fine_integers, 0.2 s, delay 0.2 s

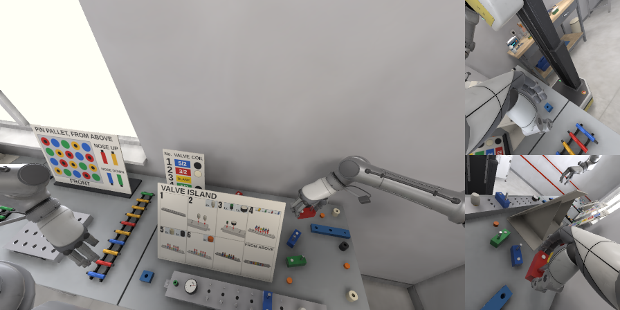R 553 -187 131, 2 0 -100, -31 95 -1, 59, tips 12 12 134, 26 87 136, 7 87 136, -11 45 61. L 257 463 202, 0 0 -100, 36 93 0, 45, tips 14 -20 134, 26 -81 136, 6 -81 135, -11 -44 71. Base. Head 11 43. Camera 136 16 768, 72 13 -69, 18 -98 0
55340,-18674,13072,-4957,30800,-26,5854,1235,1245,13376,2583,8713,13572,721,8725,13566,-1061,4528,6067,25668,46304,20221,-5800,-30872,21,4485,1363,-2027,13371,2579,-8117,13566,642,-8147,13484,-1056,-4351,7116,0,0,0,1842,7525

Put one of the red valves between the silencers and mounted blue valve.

45946,-18908,13779,-13424,28341,-46,4363,1331,3535,13006,2464,7550,13463,683,7559,13346,-1060,4680,6024,25665,46300,20227,-5802,-30879,6,4486,1317,-1967,13387,2600,-8155,13562,642,-8225,13472,-1055,-4351,7126,23,0,1,1842,7525
